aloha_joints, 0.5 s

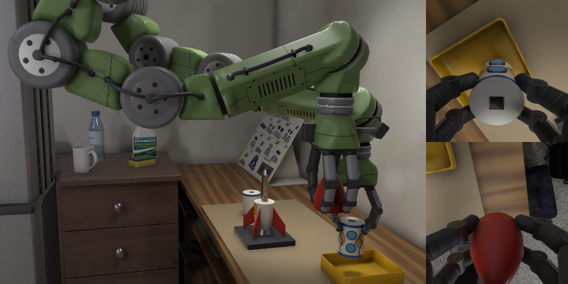R joints 7 -33 89 54 123 143 -148, 447 -245 1023, 0 0 -100, -10 -100 0, 34, tips 19 -25 146, 18 25 146, -18 25 146, -18 -26 146. L joints -29 36 29 18 31 -100 32, 580 -76 910, 0 -1 -100, -89 46 0, 35, tips 19 25 146, 18 -26 146, -18 -26 146, -18 26 146. Torso joints 819. Base. Camera 130 -917 1248, 16 97 -17, 99 -16 0
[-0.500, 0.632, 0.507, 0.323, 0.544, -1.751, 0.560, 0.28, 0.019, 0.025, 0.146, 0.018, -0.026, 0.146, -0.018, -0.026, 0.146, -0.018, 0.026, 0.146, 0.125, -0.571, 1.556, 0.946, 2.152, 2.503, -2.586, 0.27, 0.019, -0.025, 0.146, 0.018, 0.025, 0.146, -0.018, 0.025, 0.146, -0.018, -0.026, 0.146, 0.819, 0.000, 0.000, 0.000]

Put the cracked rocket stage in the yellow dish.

[-0.499, 0.739, 0.309, 0.297, 0.479, -1.599, 0.494, 0.16, 0.018, 0.009, 0.140, 0.020, -0.003, 0.138, -0.016, -0.004, 0.138, -0.016, 0.004, 0.138, 0.125, -0.571, 1.557, 0.946, 2.151, 2.504, -2.587, 0.15, 0.019, -0.010, 0.141, 0.018, 0.003, 0.137, -0.018, 0.003, 0.139, -0.018, -0.004, 0.139, 0.820, 0.000, 0.000, 0.000]
